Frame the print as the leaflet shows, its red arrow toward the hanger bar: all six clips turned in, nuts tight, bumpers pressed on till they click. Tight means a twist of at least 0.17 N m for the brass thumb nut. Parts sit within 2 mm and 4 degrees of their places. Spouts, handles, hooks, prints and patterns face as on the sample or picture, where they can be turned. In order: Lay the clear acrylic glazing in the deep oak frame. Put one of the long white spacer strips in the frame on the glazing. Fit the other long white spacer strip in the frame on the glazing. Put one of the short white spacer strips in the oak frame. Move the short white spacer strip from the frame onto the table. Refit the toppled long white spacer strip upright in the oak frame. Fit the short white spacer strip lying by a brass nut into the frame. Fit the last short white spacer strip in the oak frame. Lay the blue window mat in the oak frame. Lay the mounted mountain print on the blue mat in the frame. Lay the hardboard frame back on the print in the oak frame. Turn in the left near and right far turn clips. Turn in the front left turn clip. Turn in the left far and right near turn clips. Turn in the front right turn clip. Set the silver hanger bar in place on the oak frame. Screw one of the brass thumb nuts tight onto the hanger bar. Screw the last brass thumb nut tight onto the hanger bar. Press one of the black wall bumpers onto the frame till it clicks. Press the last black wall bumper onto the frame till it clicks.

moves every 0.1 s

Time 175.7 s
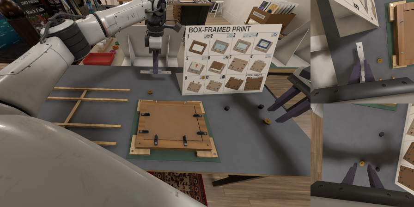C551 R615591313500600500504500600040e618521238 L500585375500600501495501400013e440530332

L507500444498499500500
L515500444
L523500446
L527501448
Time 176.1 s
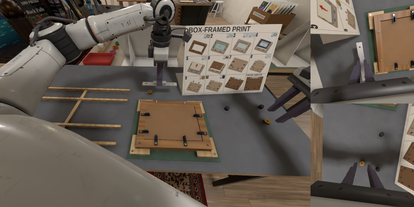C551 R616591313500600500504500600040e618521238 L506585352500600501496501400013e435532332

L528501449e516497501
L523503459e517499501
L515506473e513504501
Re500498500 L508509485e506504500
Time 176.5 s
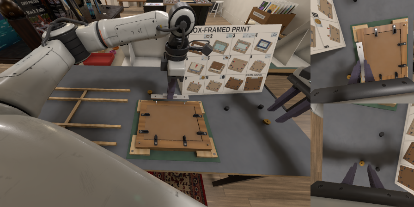C551 R615592313500600500504500600040e618521238 L515587334500600500496500400013e442533332

L503508494
L501504500
hold
hold
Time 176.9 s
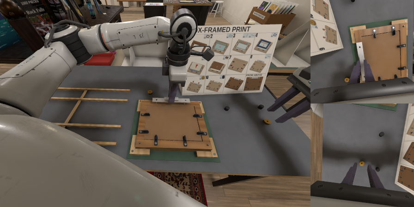C551 R615591313500600500504500600040e618521238 L516589333500600500496500400013e442533332

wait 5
L500501500
L500502500
L500504500
L500505500
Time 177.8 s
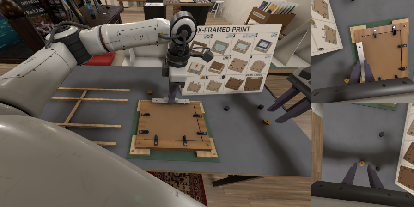C551 R615591313500600500504500600040e618521238 L516590333500600500496500400013e442533332

L500506500
L500506500
L500505500
L500505500
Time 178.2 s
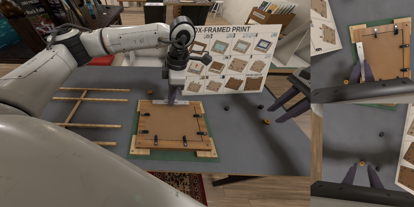C551 R615591313500600500504500600040e618521238 L516593333500600500496500400013e442535332

L500505500
hold
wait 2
L499501500500500500515
hold
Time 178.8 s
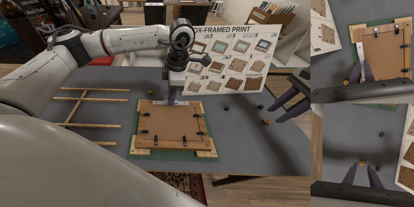C551 R615591313500600500504500600040e618521238 L516594333500600500496500400013e442535332

L500501500
hold
hold
hold
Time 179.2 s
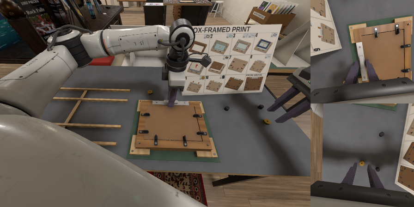C551 R615591313500600500504500600040e618521238 L516594333500600500496500400028e442535332

R500504500 L500493500
R500508499 L498486501500499500500
R501514499 L491481505500494500500
R501519499 L481481511500488500512
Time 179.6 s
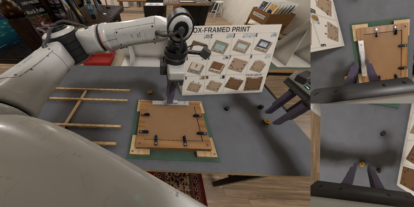C551 R616596313500600500504500600040e618522238 L514588334500600500502500400028e440533332

R501520499 L468487519500481500500
R500518500 L458494524500475500500
R500512500 L453497527500473500500
R500507500 L452498528500472500500
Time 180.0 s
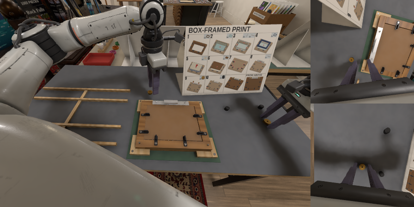C551 R616603312500600500504500600040e619526238 L495585345501600500539500408040e425532330

L452498528500472501500
L453498528500472501500
L454498527500473500500
L456498526500474500500
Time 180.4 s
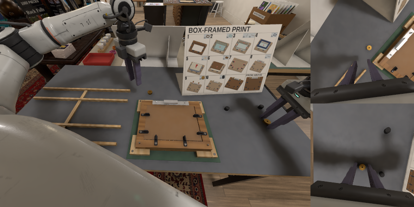C551 R616603312500600500504500600040e619526238 L474584358501600500574499433040e410532325

L466499520500480501500
R500500500500500500468 L477499513500487501500
L489499507500493501500
hold
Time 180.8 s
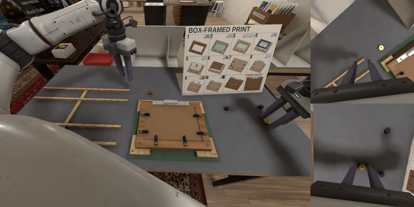C551 R616603313500600500504500600034e619526238 L466583363500600500585500447040e405532322

hold
hold
hold
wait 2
R500493500
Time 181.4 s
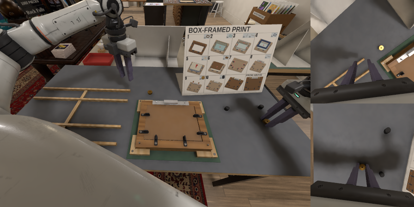C551 R616603312500600500504500600023e619526238 L466583363500600500585500447040e405532322

R500484500
R499472500
R497466500500498500500
R488469503499491500500
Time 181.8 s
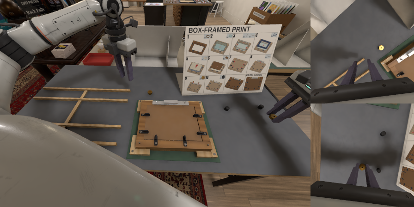C551 R615592313500600501503499600023e619522237 L466583363500600500585500447040e405532322

R475477506499482500500
R460488509500472500500
R448496512500464500500
R443500513500461500500
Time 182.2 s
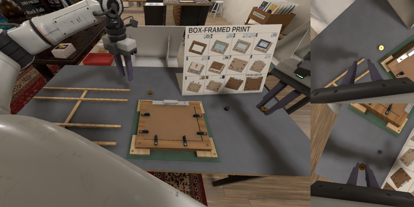C551 R599586317500600500463500593023e614519243 L466583363500600500585500447040e405532322

R442500513500460500500
R443500512500460501500e479498525
R443500512500460501500e476498526 Le498497499
R443500513500460500500e473500527
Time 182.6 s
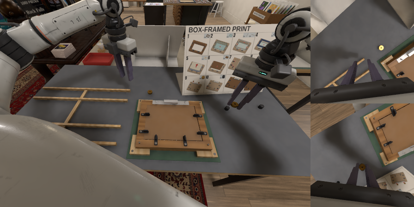C551 R573585322500600500416500554023e605518254 L466583363500600500585500447040e405531322

R443500513500460500500e470501527
R444500513500460500500e467502526
R444500513500461501500e464503525
R446501512500462501500e463504523 L500500500
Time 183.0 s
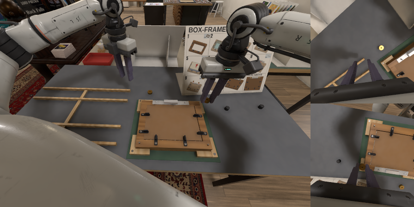C551 R548585328500600499400500495023e590519266 L466583363500600500585500447040e405531322

R451502511501465500500e465504519
R465506508501476500500e474503512
R481509505501487501500e486504507
R493507503500494501500e496506502
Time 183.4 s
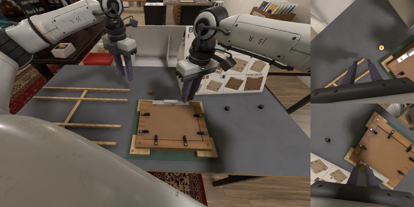C551 R532588332500600500409500458023e578521272 L466583363500600500585500447040e405531322

R498505500e499504501
hold
R500501500
hold
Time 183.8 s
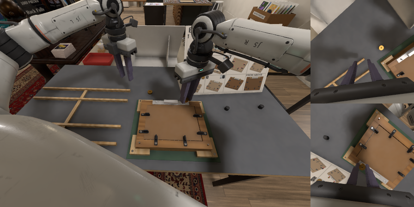C551 R532590332500600499410500457023e578522273 L466583363500600500585500447040e405531322

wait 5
R501501500
R501502500501500500500
R500503500
R500503500500503500500
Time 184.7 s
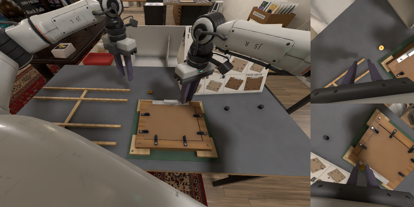C551 R532590332500600500410500457023e578522273 L466583363500600500585500447040e405531322

R500504501500506500500
R500503500500507500500
R500502500500506500500
hold
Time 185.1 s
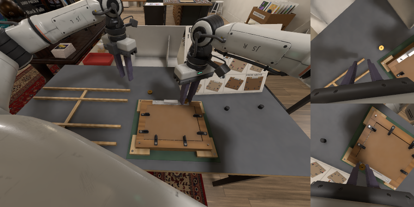C551 R532592332500600500406500465023e578523273 L466583363500600500585500447040e405531322

hold
hold
R500502500
R500503500500504500500
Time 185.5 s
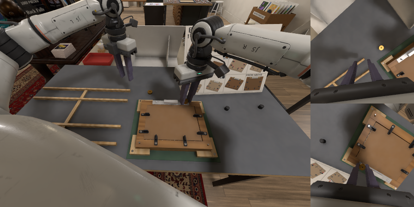C551 R532592332500600500406500467023e578523273 L466583363500600500585500447040e405531322

R500503500500524500500
R500501500500546500500
R500501500500555500500
R500501500500557500500
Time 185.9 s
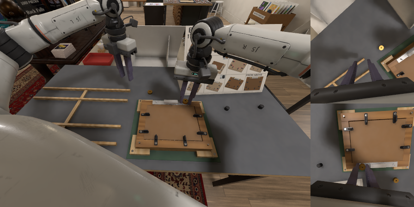C551 R532592332500600500406500533023e578522273 L466583363500600500585500447040e405531322

R500501500500557500500
R500501500500557500500
R500501500500557500500
R500501500500557500500e499494499
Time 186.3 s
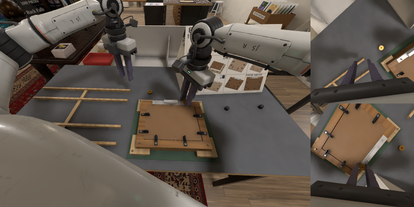C551 R532593332500600500465500594023e578521273 L466583363500600500585500447040e405531322

R500501500500557500500
R500501500500557500500
R500501500500557500500
R500501500500557500500
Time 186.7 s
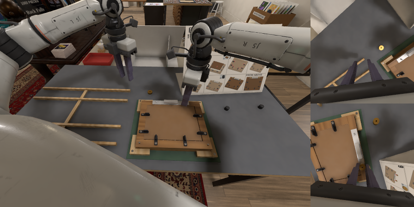C551 R532593332500600500549500587023e577518273 L466583363500600500585500447040e405531322

R500501500500557500500e498493499
R500501500500557500500
R500501500500557500500
R500501500500557500500
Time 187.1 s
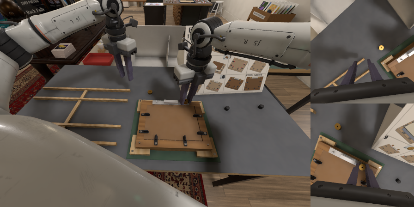C551 R532593332500600500598500518023e576515272 L466583363500600500585500447040e405531322

R500501500500557500500
R500501500500557500500e496491499
R500501500500557500500
R500501500500557500500
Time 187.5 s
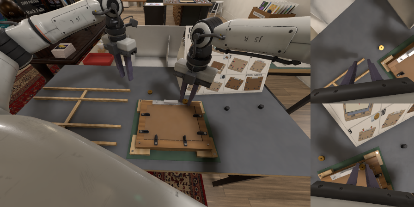C551 R532593332500600500577500436023e575512272 L466583363500600500585500447040e405531322

R500501500500557500500
R500501500500557500500
R500501500500557500500
R500501500500556500500
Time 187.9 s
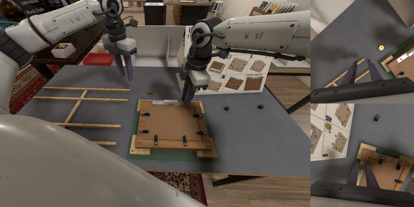C551 R532593332500600500501500400023e573509271 L466583363500600500585500447040e405531322

R500501500500556500500e492489498
R500501500500553500500
R500501500500533500500
R500501500500511500500
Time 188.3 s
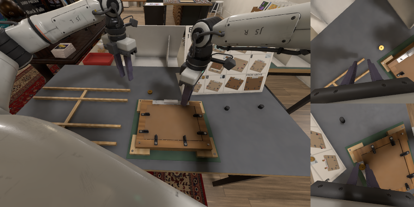C551 R532592332500600500443500418023e570505271 L466583363500600500585500447040e405531322

hold
hold
R500501500500497500510
R500501500500491500508
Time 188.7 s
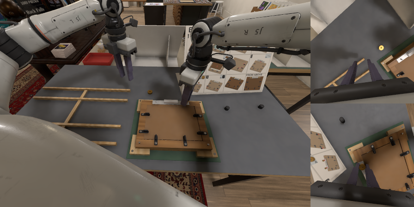C551 R532592332500600500445500416023e570504271 L466583363500600500585500447040e405531322

R500501500500471500500
R500501500500452500500
R500500501500444500500
R500499501501443500500
